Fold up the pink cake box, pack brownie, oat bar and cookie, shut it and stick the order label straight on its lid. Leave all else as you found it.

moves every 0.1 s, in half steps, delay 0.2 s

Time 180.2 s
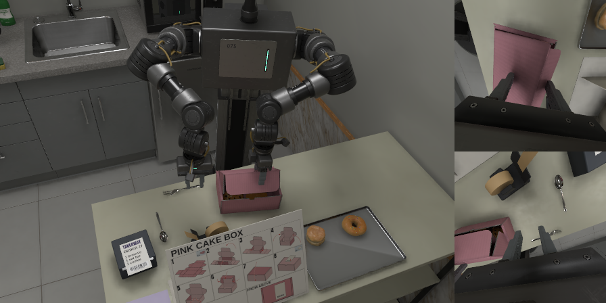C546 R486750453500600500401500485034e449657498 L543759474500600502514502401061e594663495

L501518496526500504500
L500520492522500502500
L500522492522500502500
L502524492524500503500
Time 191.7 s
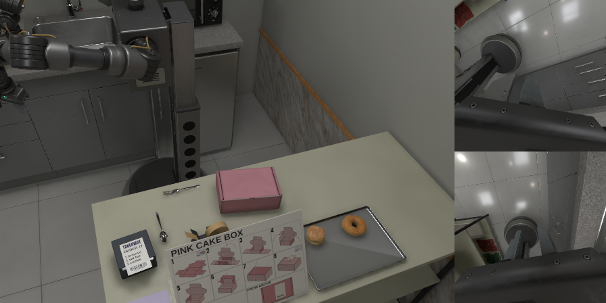C546 R290743610501600500456500590030e310650665 L316743532506598520404500527000e366651492

B504500519
B505500526
R499500496 B506500532
L502500499 B506500538
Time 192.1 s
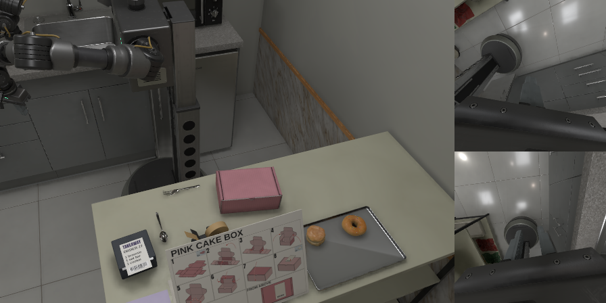C546 R289743603500600500452500588030e306650658 L319743526505598520402500522000e371651488

B507500542
B508500547
L501500498 B510500553
R499502498 B511500558
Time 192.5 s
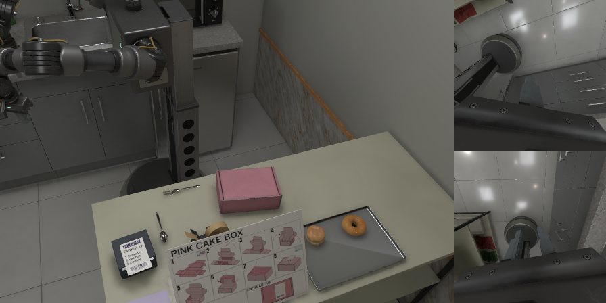C546 R289743588500600500443500582030e299650642 L326743514503598520401500512000e383651480

B512501563
B512501567
R502498499 B513501571
B513501573
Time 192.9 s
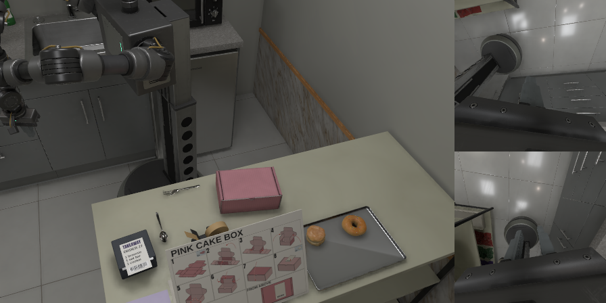C546 R290743562500600500430500572030e291650615 L339743495499598521400500495000e402651472

L502498501 B514501577
B515501580
B515501583
B515501585
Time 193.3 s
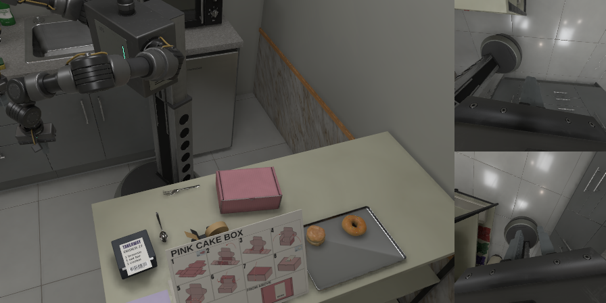C546 R298743530500600500417500555030e288650582 L361743476495598520403500474000e428650466

R502498499 B516501589
L504500501 B517501590
L502500501500498500500 B517501591
B517502593
